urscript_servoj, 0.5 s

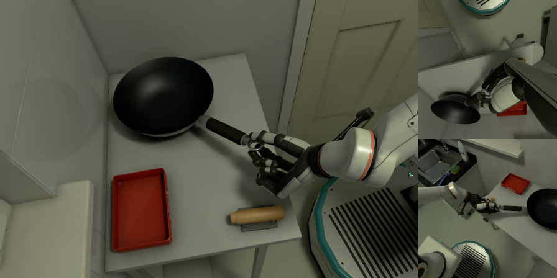R joints 0 8 128 131 -43 123, 556 -190 933, 46 -85 -26, -4 27 -96, 25, tips 21 42 176, 34 88 178, 9 89 178, -14 57 94, -31 56 85. Torso joints 465. Base. Camera 753 179 1611, -12 -53 -84, -94 33 -8
servoj([-0.0019, 0.1347, 2.2338, 2.2932, -0.7446, 2.1418])
rq_move(208)
set_thumb([0.021, 0.042, 0.176])
set_index([0.034, 0.088, 0.178])
set_middle([0.009, 0.089, 0.178])
set_ring([-0.014, 0.057, 0.094])
set_little([-0.031, 0.056, 0.085])
set_torso([0.465])
set_base([0.000, 0.000, 0.0000])

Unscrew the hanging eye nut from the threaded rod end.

servoj([0.0351, 0.0936, 2.2828, 2.2039, -0.6166, 2.2162])
rq_move(236)
set_thumb([0.021, 0.048, 0.176])
set_index([0.034, 0.079, 0.178])
set_middle([0.009, 0.079, 0.178])
set_little([-0.031, 0.056, 0.084])
set_base([0.000, 0.000, -0.0001])
